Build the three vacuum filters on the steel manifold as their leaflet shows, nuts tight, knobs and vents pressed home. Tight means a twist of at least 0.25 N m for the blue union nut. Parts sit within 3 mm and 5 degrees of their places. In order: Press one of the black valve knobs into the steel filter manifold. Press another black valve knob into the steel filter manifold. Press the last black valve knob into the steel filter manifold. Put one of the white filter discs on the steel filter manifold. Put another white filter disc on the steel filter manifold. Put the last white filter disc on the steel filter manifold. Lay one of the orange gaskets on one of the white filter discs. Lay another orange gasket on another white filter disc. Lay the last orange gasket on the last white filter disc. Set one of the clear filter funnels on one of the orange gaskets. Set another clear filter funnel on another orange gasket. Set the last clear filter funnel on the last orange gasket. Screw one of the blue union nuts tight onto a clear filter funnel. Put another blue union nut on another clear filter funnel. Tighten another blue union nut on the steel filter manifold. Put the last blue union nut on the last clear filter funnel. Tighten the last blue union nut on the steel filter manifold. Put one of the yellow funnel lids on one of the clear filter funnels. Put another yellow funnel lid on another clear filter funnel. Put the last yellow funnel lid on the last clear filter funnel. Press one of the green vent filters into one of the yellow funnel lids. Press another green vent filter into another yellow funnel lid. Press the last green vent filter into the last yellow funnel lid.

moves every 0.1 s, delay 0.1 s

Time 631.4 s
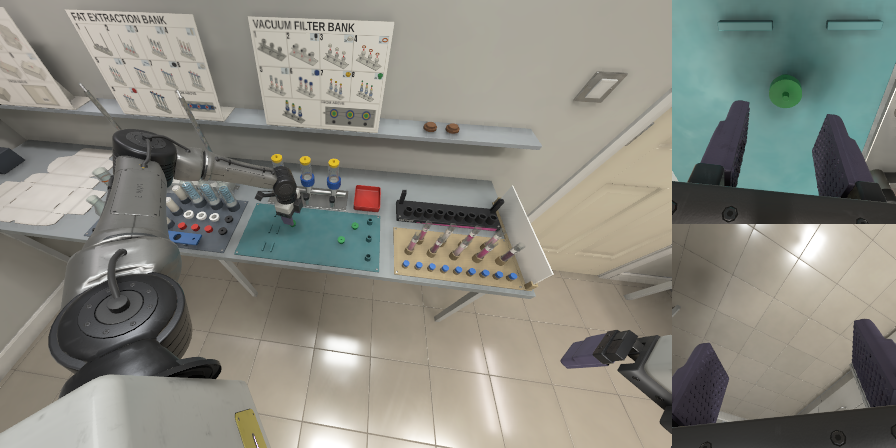C555 R583580246500600500556500417094e599547167 L461667380500600500533500594050e402574349 E555554

hold
L500499500500500500464
hold
hold
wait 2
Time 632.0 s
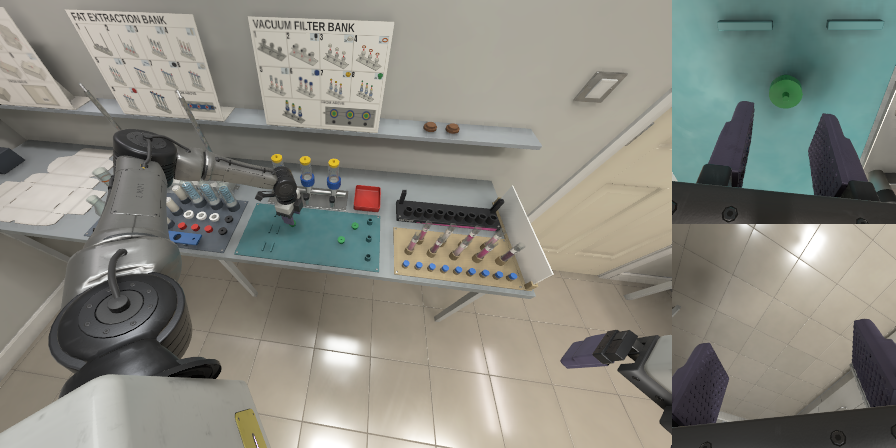C555 R583580246500600500555500417094e599547167 L462667380500600500533500594035e402574349 E555554

hold
hold
hold
hold
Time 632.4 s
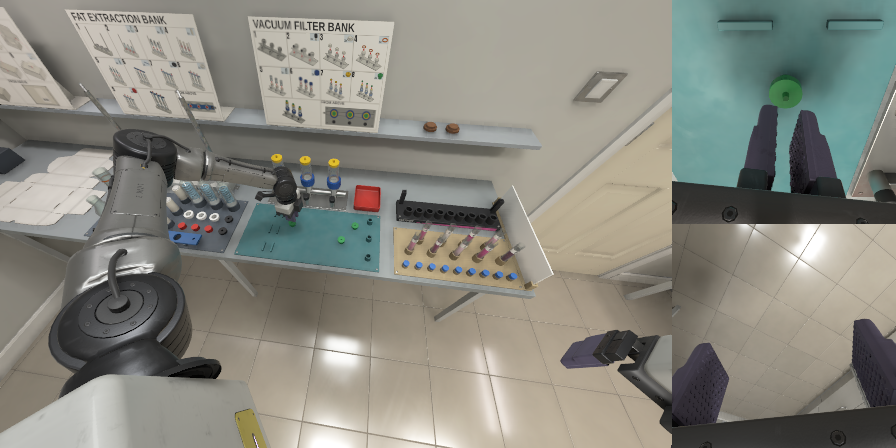C555 R583580246500600500555500417094e599547167 L461667380500600500533500594014e402574349 E555554

hold
L500501500
L500507500
L500513500
L500516499500499500500
L500515499
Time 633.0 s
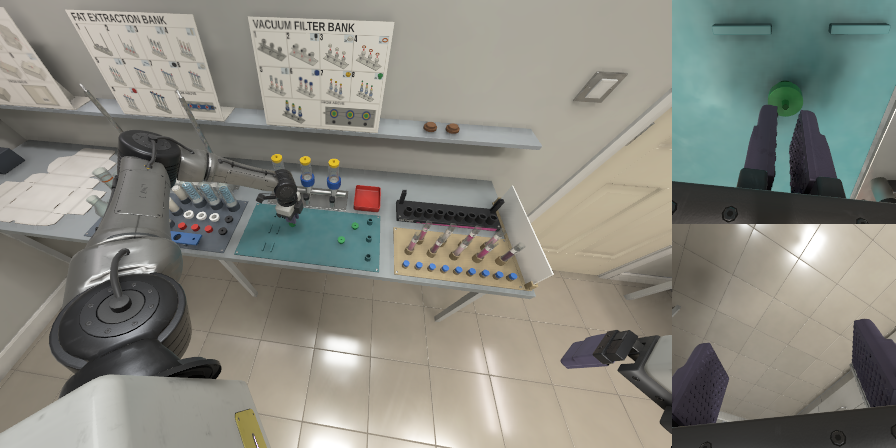C555 R583580246500600500555500417094e599547167 L461671380500600500533500594014e404576350 E555554

L500512500
L500507501
L500503500
hold
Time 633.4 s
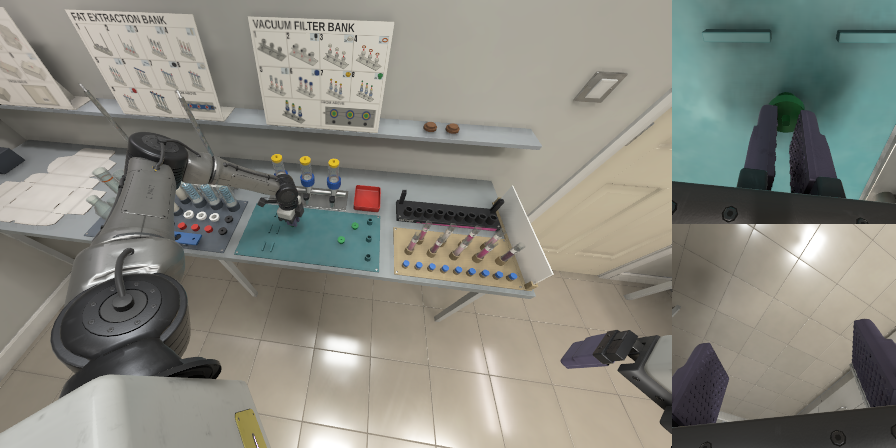C555 R583580246500600500555500417094e599547167 L461675380500600500532500595014e405577351 E555554

hold
hold
L500500500500500500486
hold
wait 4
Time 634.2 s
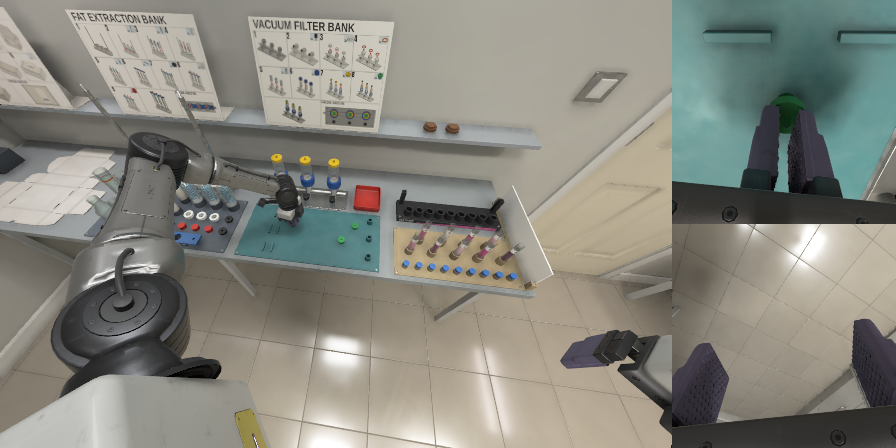C555 R583580246500600500555500417094e599547167 L461675380500600500532500595005e405577351 E555554

hold
hold
L500495500
L500487500
L500473501
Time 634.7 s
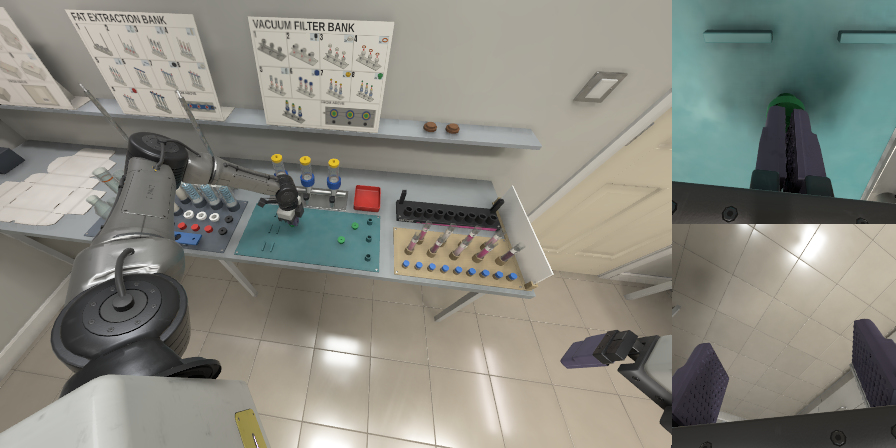C555 R583580246500600500555500417094e599547167 L461673380500600500532500595004e404576350 E555554

L501459502
L501450504
L501447507
L502448510
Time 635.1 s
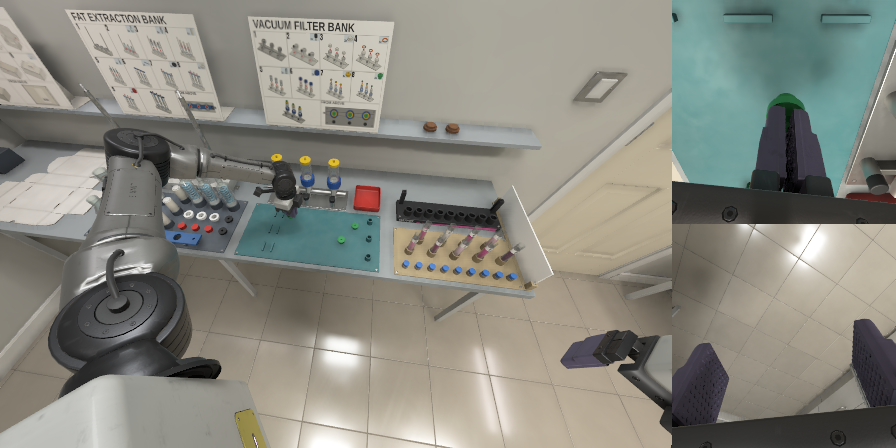C555 R583580246500600500555500417094e599547167 L462656381500600500532500595004e397571347 E555554

L504448514
L506451520
L507454526
L509461533
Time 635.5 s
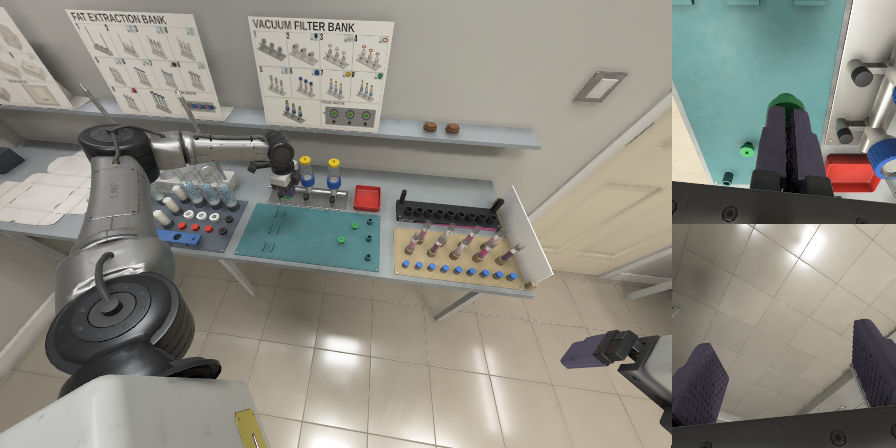C555 R583580246500600500555500417094e599547167 L464635388500600500532500595004e397569347 E555554

L511468540
L513477546
L514486550e539502518
L514494551e545501518
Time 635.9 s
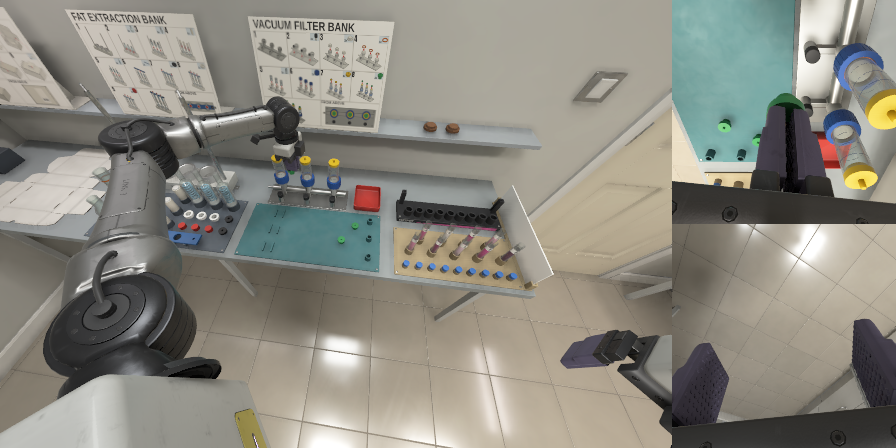C555 R583580246500600500555500417094e599547167 L468622405500600499532501595004e409570353 E555554

L513498550
L510502539
L506504522
L502505509
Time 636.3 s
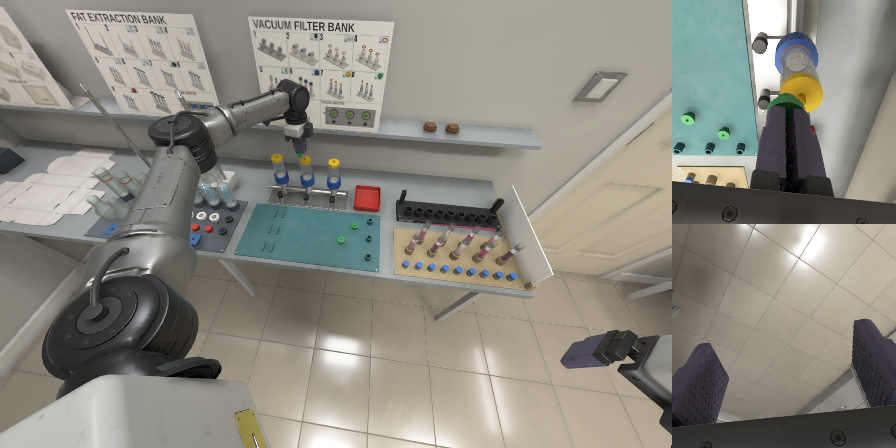C555 R583580246500600500555500417094e599547167 L473622423500600499532501595004e426571357 E555554

hold
hold
hold
L504503499
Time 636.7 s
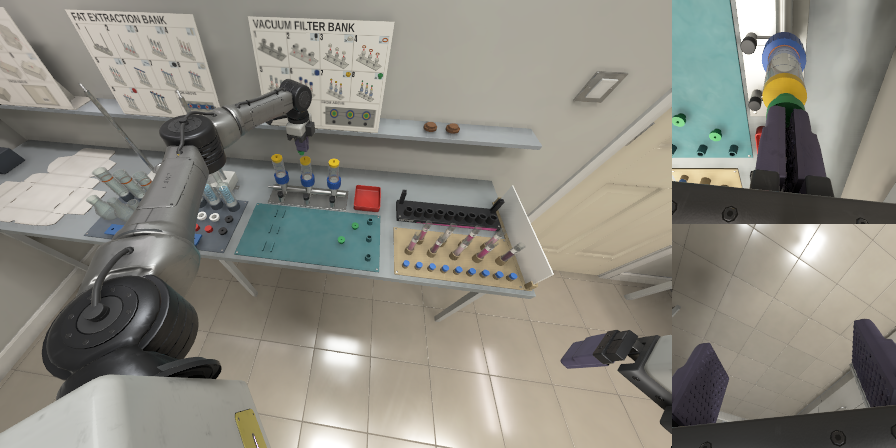C555 R583580246500600500556500417094e599547167 L474623424500600500532500595004e427571357 E555554

L508505498
L508507499
L504507500
L501508500
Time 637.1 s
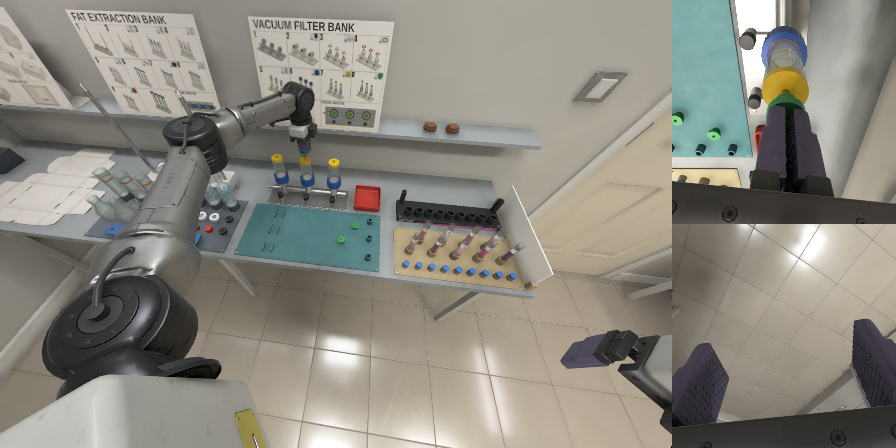C555 R583580246500600500555500417094e599547167 L476625424500600500532500595004e428572358 E555554

L500508500
L500508500
L500507500
L500505500
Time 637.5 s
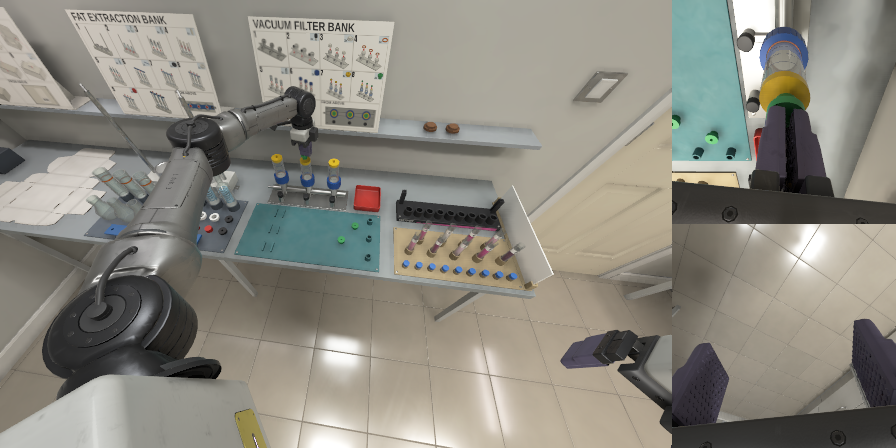C555 R583580246500600500555500417094e599547167 L476628424500600500532500595004e429573358 E555554

hold
hold
L499506499
L499509499
L499513499
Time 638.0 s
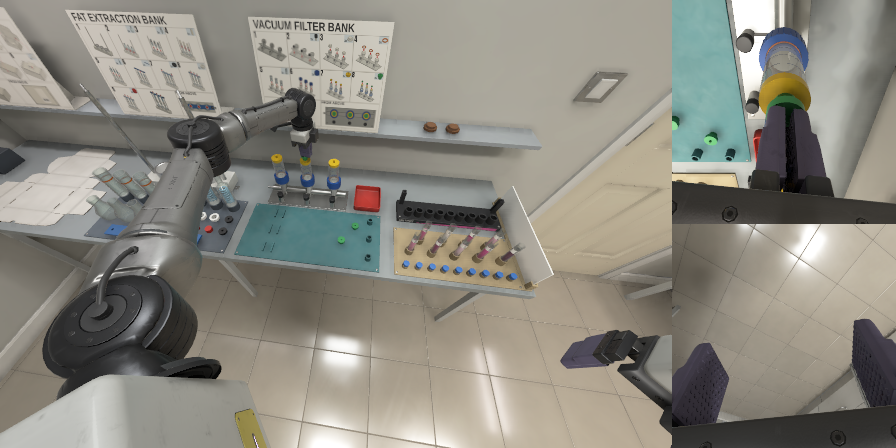C555 R583580246500600500555500417094e600547167 L476628424500600500532500595004e428573358 E555554

L499517499
L499518499
L499516498
L499509499
